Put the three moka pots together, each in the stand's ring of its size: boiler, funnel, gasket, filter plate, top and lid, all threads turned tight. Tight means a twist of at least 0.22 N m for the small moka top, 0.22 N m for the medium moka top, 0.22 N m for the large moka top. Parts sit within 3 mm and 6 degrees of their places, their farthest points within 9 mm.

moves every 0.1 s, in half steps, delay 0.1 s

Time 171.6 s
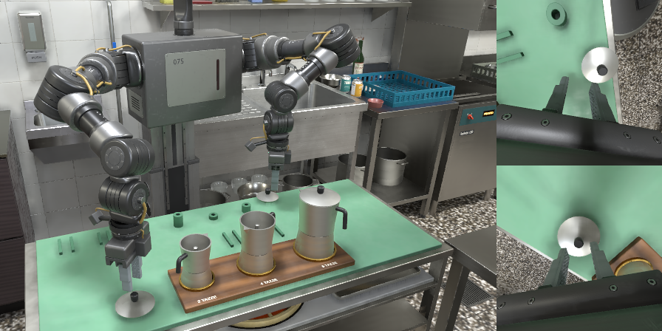C524 R442662449500600500523500597035e402568490 L525662570500600500506500600034e569554590

hold
R501506498
R503516499
R504530498
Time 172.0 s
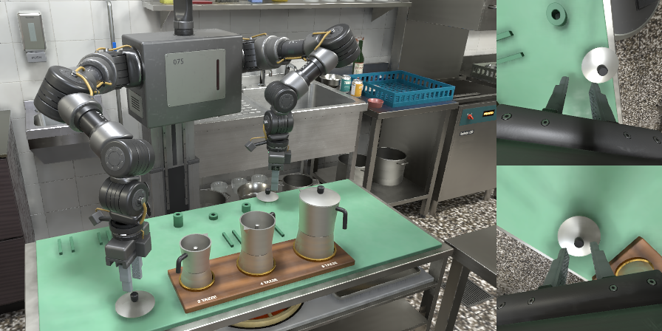C524 R442664449500600500524500597035e403569490 L525662570500600500506500600034e569554590

R504540498
R501542498
R500536500
R500524500
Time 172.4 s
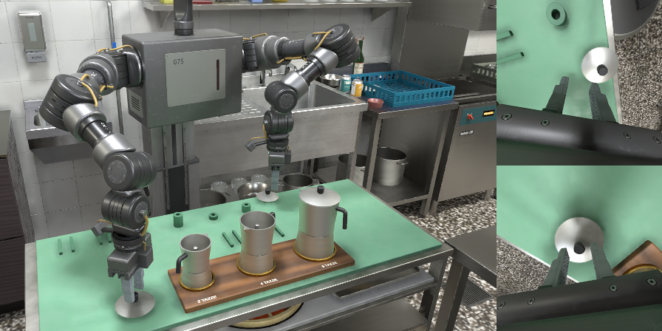C524 R442671449500600500523500597035e405574490 L526663570500600500506500600034e569554590

R500512500
hold
hold
R500500500500500500473
hold
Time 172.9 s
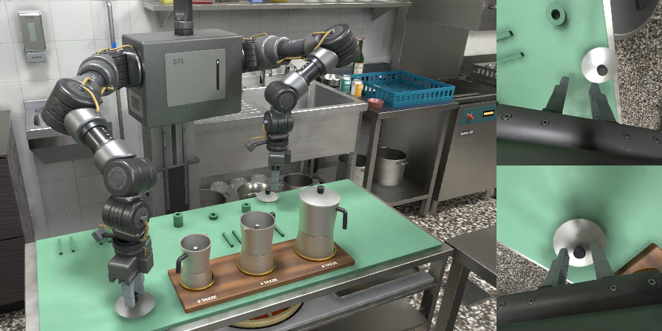C524 R442673448500600500524500597035e405575490 L525662570500600500506500600034e569554590

hold
hold
hold
hold
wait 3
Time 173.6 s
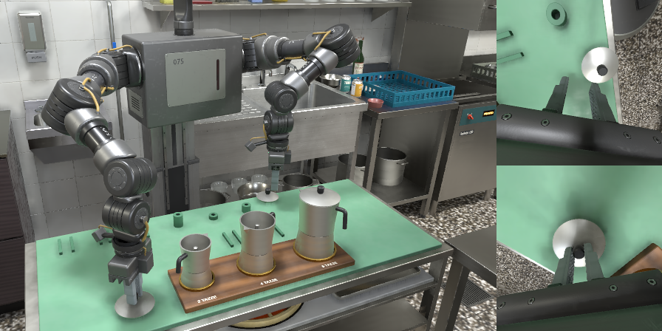C524 R442673448500600500524500597017e405575490 L526663570500600500506500600034e569554590

hold
R501496503498498499500
R501486503498496499500 L498500503500496500500
R502468501500492500500 L495498509500490500500
R505438503500484500500 L493498517500480500500
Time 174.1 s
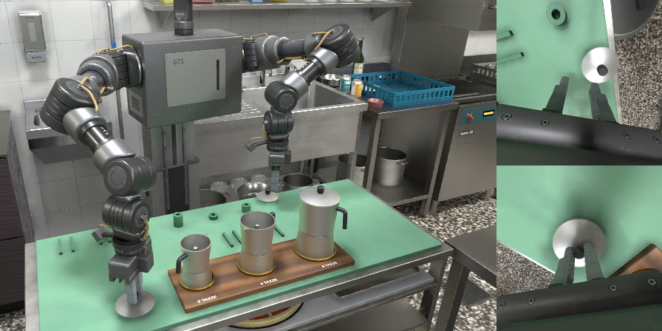C524 R442671449500600499522501598017e404574490 L525663570500600500504500600034e569554590

R512410507500472500500 L491498523500472500500
R524390514500464500500 L488500528500466500500
R534384520502460501500 L487500530500462500500
R553392529502458501500 L485500529500464500500
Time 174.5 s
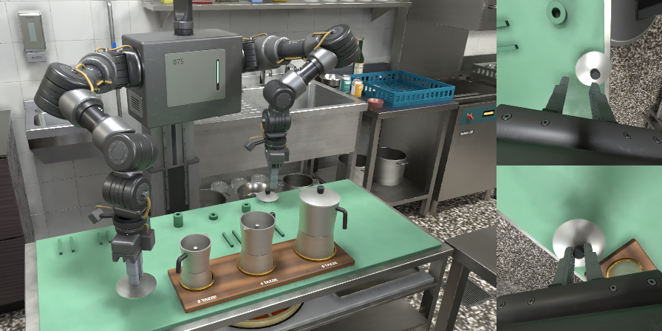C524 R445654450501600499503501600017e403561491 L523662574500600500485500599034e569555590

R565408536502458501500 L489502526500466500500
R585430545500458500500 L491502520500474500500
R598450551500458500500 L495502513502482501500
R606468556500460500500 L499502506
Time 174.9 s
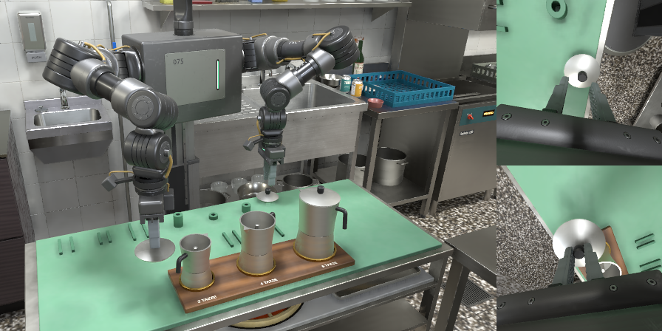C524 R459638458500600500475500597017e413551494 L521663579500600500465500594034e569556589

R611474556500460500500e587476526
R611480559500460500500e593478532
R611482559500458500500
R612484562500458500500
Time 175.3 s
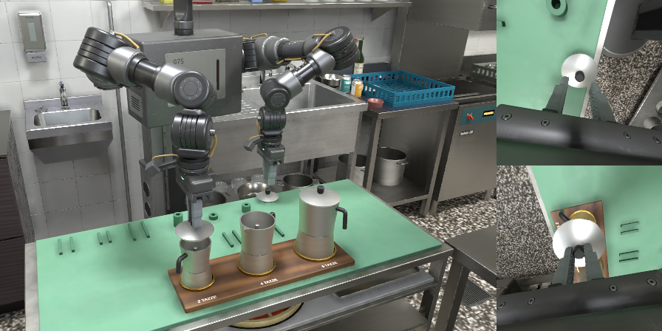C524 R480633469500600500450500586017e430547500 L521663579499600500463500593034e569556590

R613488560500460500500
R611494559500460500500
R601496553500464500500
R579498542498470499500
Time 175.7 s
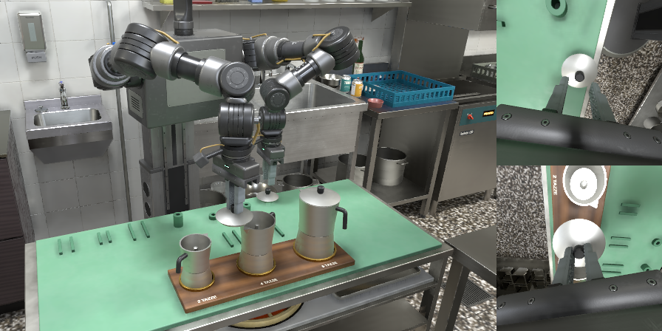C524 R502631480500600500428500569017e450548510 L521663579499600500463500593034e569556590

R553498529499480497500
R524500514 L497498501
R507500504
hold
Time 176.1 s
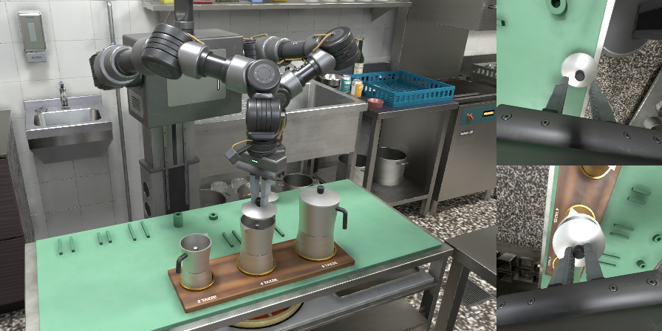C524 R511631485501600500420501560017e455548514 L521663579499600500463500593034e569556590

hold
hold
R498506499499500502500 L500508500
R497512498501500503500 L500516500499500497500
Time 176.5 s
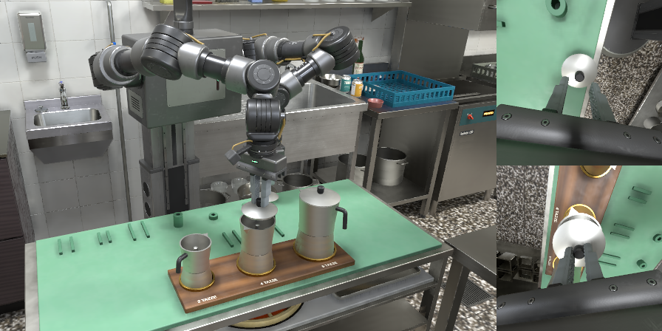C524 R511631485501600500420501560017e455549514 L521663579499600500463500593034e569556589

R496524495 L500530500
R496528495 L500538500e495530488
R498528496 L500540500e501532491
R498520499 L499534502e498528492
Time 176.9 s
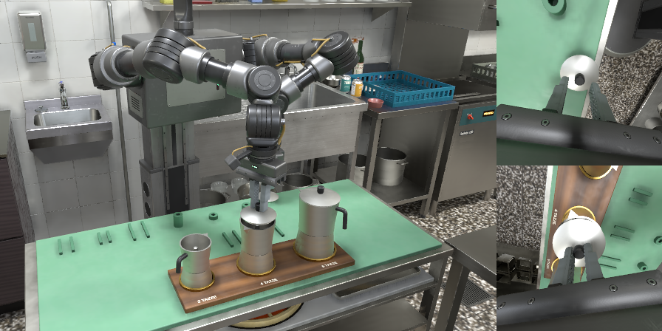C524 R510635484500600500420500560017e456552513 L521669579501600500463500593034e568562587

R500512500 L499522502
R499506502 L499512502
hold
hold
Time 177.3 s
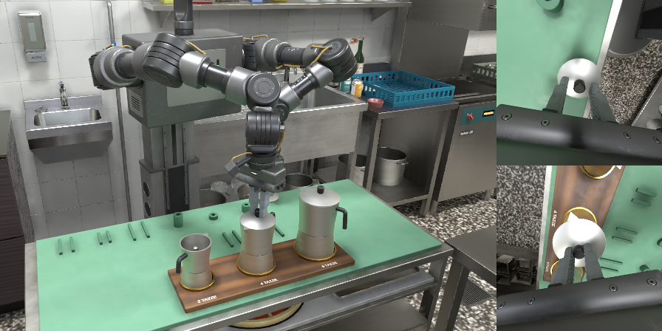C524 R510637484500600500420500560017e456553512 L521673579501600500463500593034e568565587

hold
R500502500500500500513 L500500500500500500474
hold
hold
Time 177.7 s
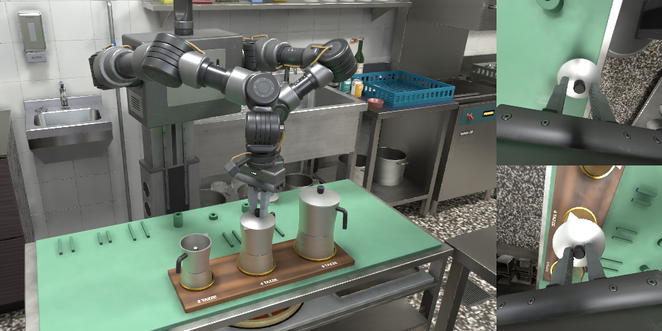C524 R510638484500600500420500560030e456553512 L521673579501600500463500593027e568565587

hold
hold
hold
R500494500 L500494500500498500500
R499486502 L500484500500494500500
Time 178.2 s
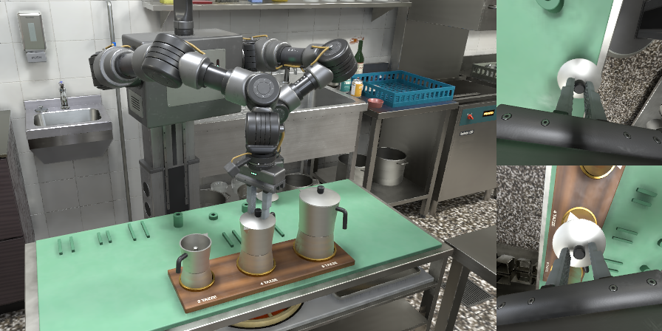C524 R510638484500600500420500560030e456553512 L521673579501600500463500593017e568565587

R489474503 L502466497500486500500
R473462507 L505444491500476500500
R446460512500500500540 L511430481500468500500
R419470519500500500540 L523426469500462500500
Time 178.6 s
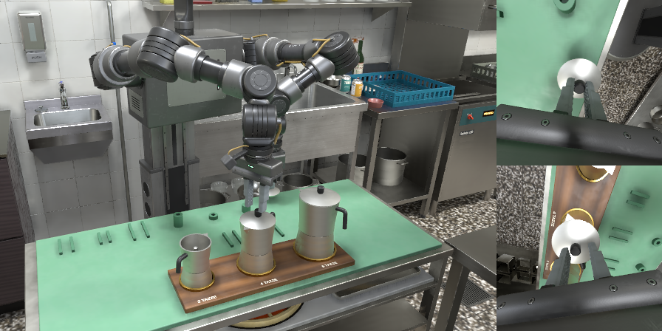C524 R506632486500600500420500560030e450547510 L522663578500600500450500587017e569556589

R398488523500500500540 L533430457500458500500
R390506525502500501540 L542436446500458500500e510442534
R390524525502500501540 L546440439500458500500
R394540526502500501540 L548444435500458500500
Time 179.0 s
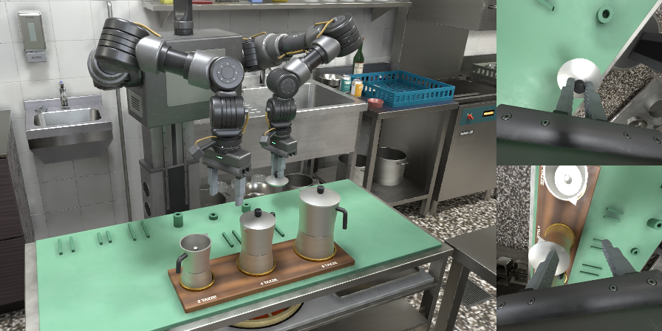C524 R486632490500600500420500560084e428544500 L530650568500600500428500570017e571545596

R397554525e405522467 L550444435500456500500
R402564524e414528472 L550446435498456499500
R410572523 L549446436498458499500
R415580522 L551446433498458499500
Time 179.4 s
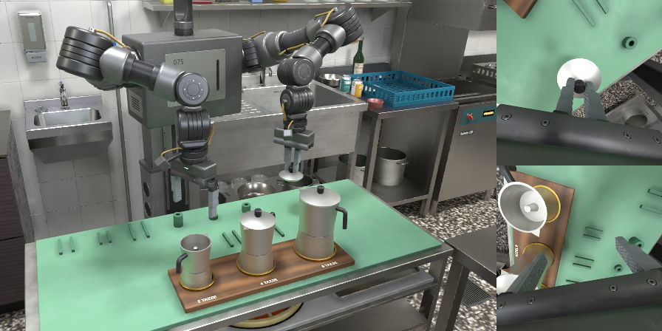C524 R467643495500600500420500560110e411550494 L539640555500600500411500546017e571540599

R424584518 L551450433500458500500
R433586516 L552452431500458500500
R446576512 L552454431500458500500
R459556511 L552454431499456497500
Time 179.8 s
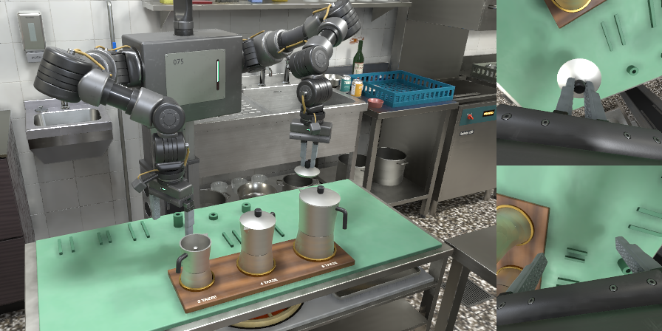C524 R453660498499600500420499560110e401560491 L549630542500600500402500519017e568537597

R478530506 L552456431499456497500
R491512504 L553456429498456499500
L554460432500460500500
L553464434500460500500
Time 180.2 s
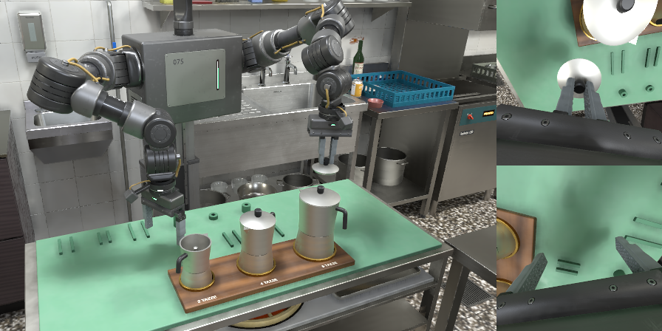C524 R450664499500600500420500561110e399563490 L560622529500600500401500490017e560538590

L544468442498466499500
L533476457498474499500
L520484475499486497500
hold
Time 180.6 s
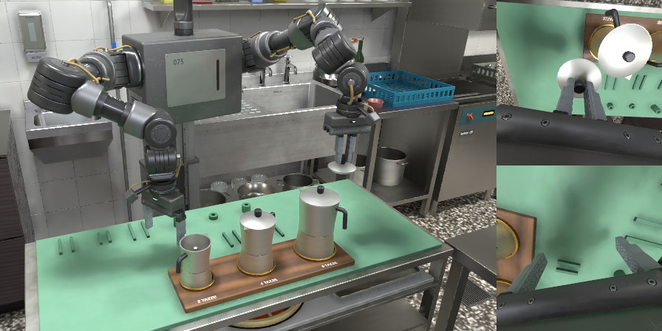C524 R450664499500600500420499560110e399563490 L566617520500600500404500472017e551541582

hold
hold
hold
B500500499
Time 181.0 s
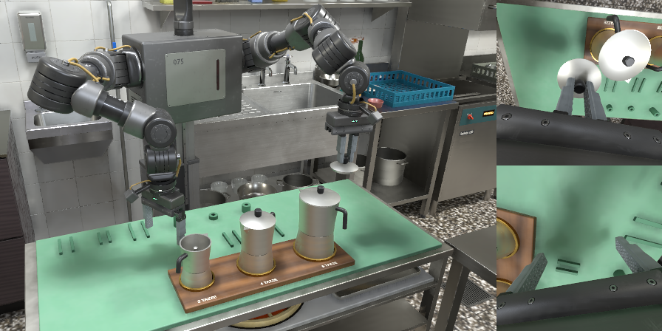C524 R450663499499600500420499560110e399563490 L567616520501600500404501472017e550541581

B500500493
B500500482
R497500501 L498500499 B500500467
L495498497 B500500454
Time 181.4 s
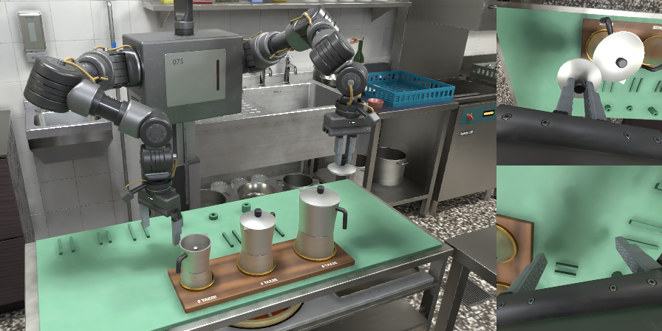C524 R444663499499600500423499564110e392563492 L562617514500600499403500476017e548541577

R494500499 B500500442
R494500499 B500500434
R496500500 L496500500 B500500427
B500500423
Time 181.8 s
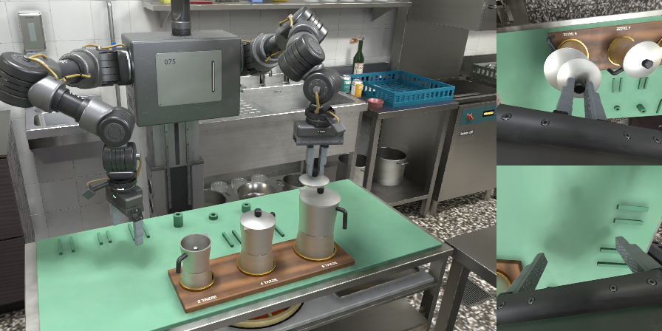C524 R419664500500600500436499577110e367563504 L537617494501600500400501494017e535541558

B500500420
B500500422
R499500502 B500500425
B500500431
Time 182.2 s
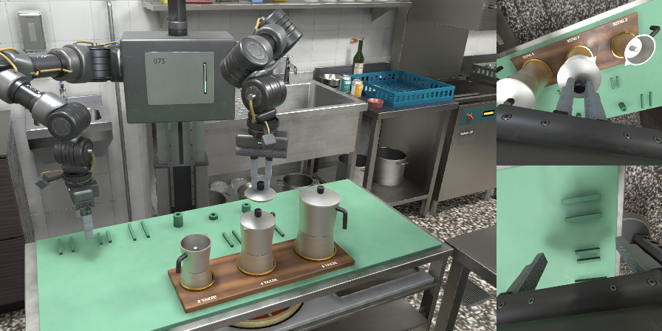C524 R389664509500600500455499589110e339563524 L502617476501600499401501517017e515541539

L502498501 B500500438
B500500449
R504498500 L504498500 B500500461
L506500501 B500500474
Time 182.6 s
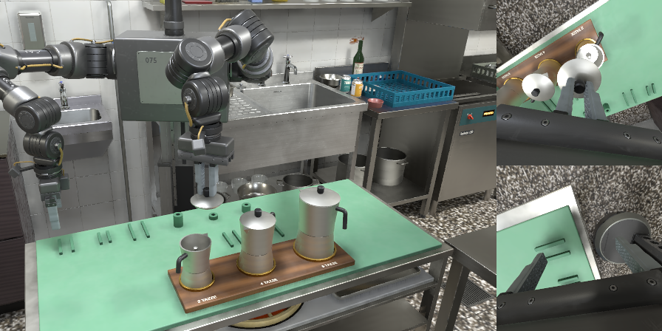C524 R370664519500600500469500595110e323563542 L477616469501600499405501532017e499541529

B500500487
R504498498 L507500500
hold
hold
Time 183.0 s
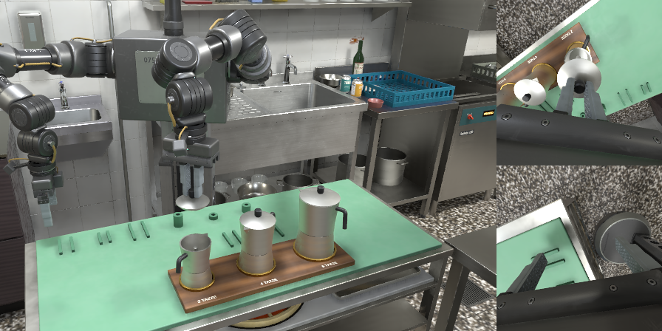C524 R368663520500600500472500596110e321563544 L474616468500600499406501534017e497541528

L499500502
hold
hold
R502500501
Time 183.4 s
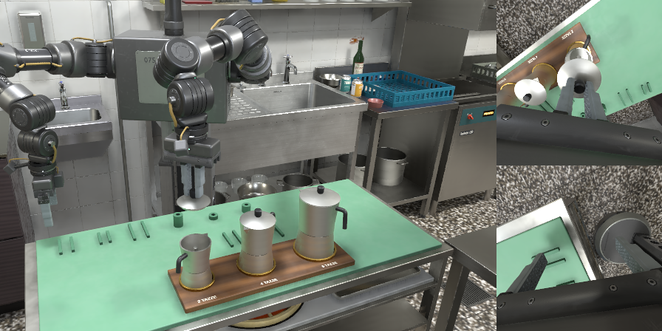C524 R368663520500600500472500596110e321563544 L474616468500600499406501534017e497541528

hold
hold
R500500500
hold
L500512500
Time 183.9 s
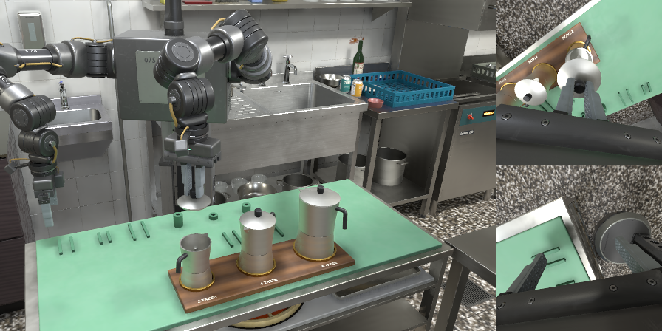C524 R368663520500600500472499596110e321563544 L474616468500600499406501534017e498541528

L500530500
L503558499
L504580498
L503594499502500501500
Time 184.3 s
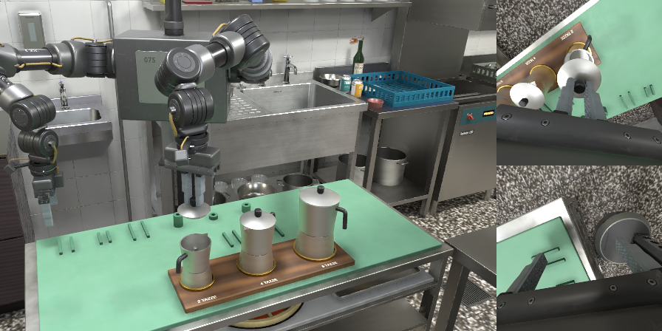C524 R368663520500600500472500596110e321563544 L474626468501600499406501534017e500546526

L501594498
L500578500
L500554500
L499530502
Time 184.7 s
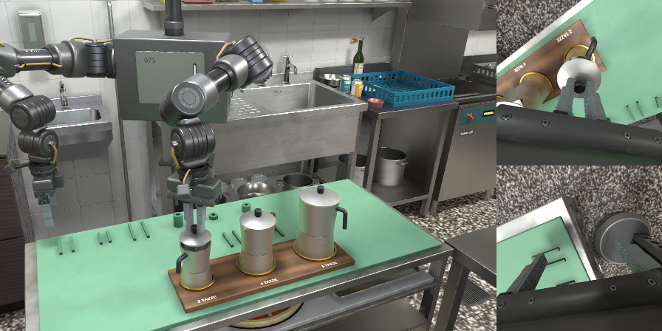C524 R368664520500600500472499596110e321563544 L475642468500600500406500534017e501556523

L500516500500500500513
hold
hold
L500500500
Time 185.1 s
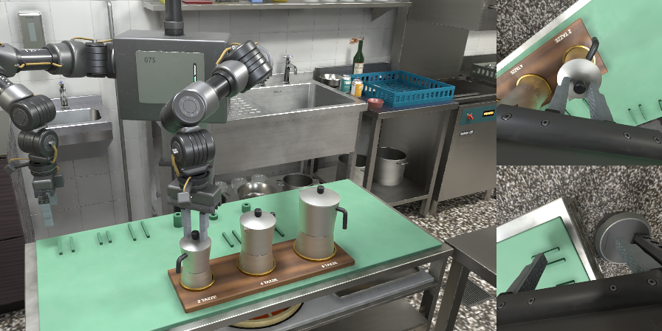C524 R368664520500600500472499596110e321563544 L474644468500600500406500534030e501557523

hold
L502492501
L501484503
L507466509
L514450520500500500540
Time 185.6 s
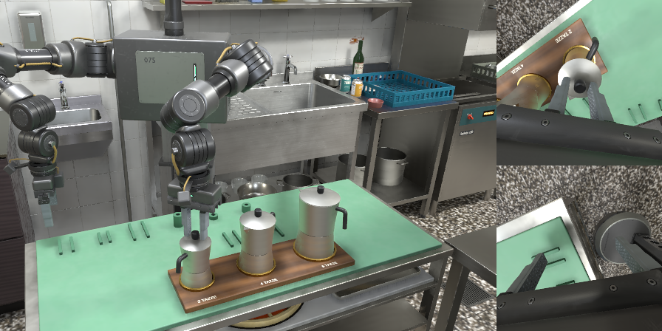C524 R368664520500600500472499596110e321563544 L475642468500600500406500534030e502555523

L529438538500500500540
L544436556500500500540
L555440572499500502540
L563448582500500500540
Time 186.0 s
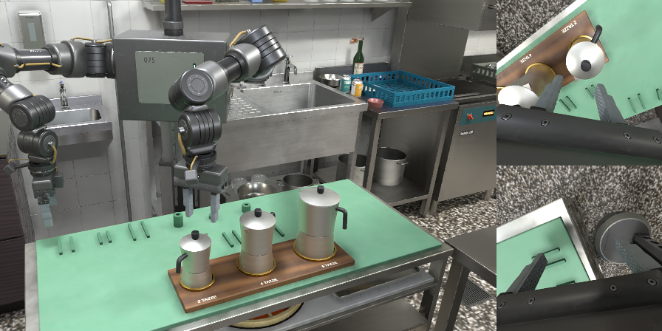C524 R368664520500600501472499596110e321563544 L480631476500600500406500534066e517544527

L562458583500500500536
L558466579
L545476561
L535484544
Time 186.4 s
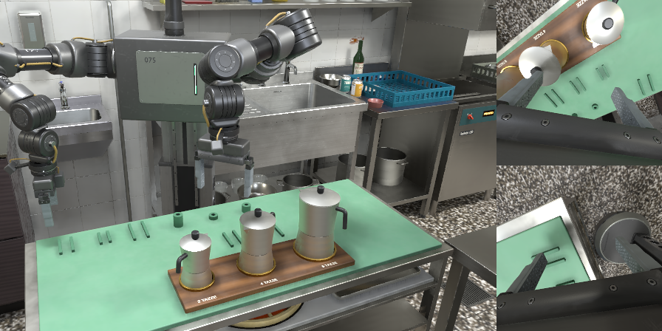C524 R368663520500600500472499596110e321563544 L492623491500600499406500534110e536537534

L518492525
hold
hold
hold
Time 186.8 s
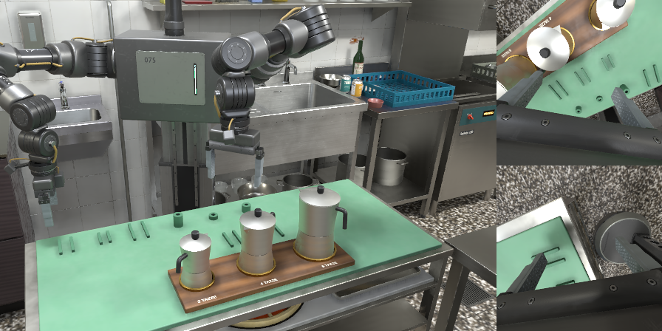C524 R368663520500600500472499596110e321563544 L495621495500600499406500534110e539537536

hold
hold
hold
hold
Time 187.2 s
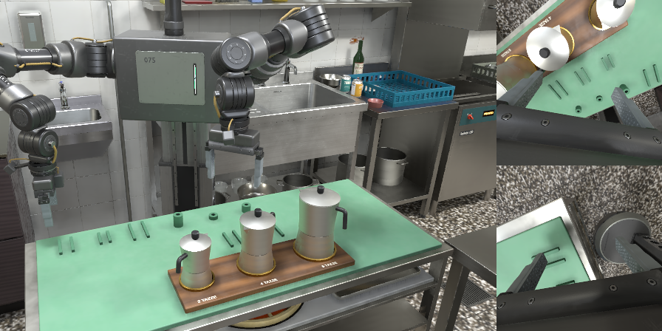C524 R368663520500600500472499596110e321563544 L495621495500600500406500534110e539537536

hold
hold
hold
hold
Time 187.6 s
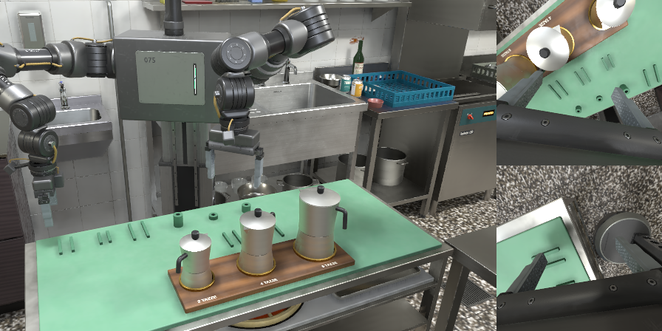C524 R368664520500600500472499596110e321563544 L495621495500600500406500534110e539537536

hold
hold
hold
hold
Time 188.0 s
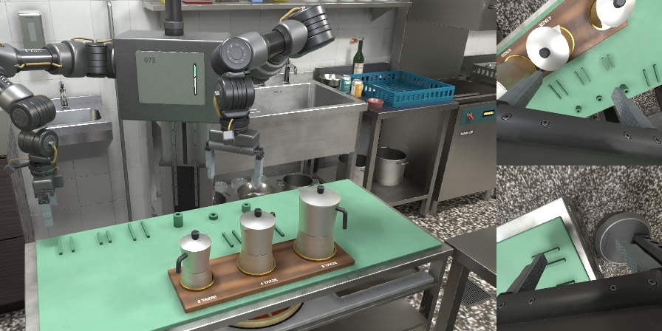C524 R368663520500600500472499596110e321563544 L495621495500600500406500534110e539537536

done
